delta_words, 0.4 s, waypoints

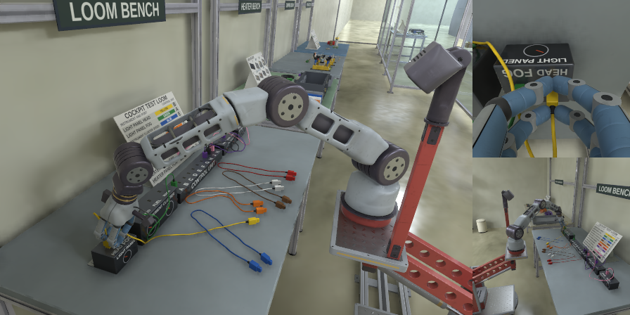R -301 581 685, -34 93 11, -33 0 -95, 0, tips 18 -3 146, 18 7 147, -18 10 147, -18 -8 147. Base. Camera 679, 2 44 90, 100 -4 0

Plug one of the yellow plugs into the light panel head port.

R right 1 down 15 near 1 tipaway 0t500512494i500483492m500482492r500518491 B500500500
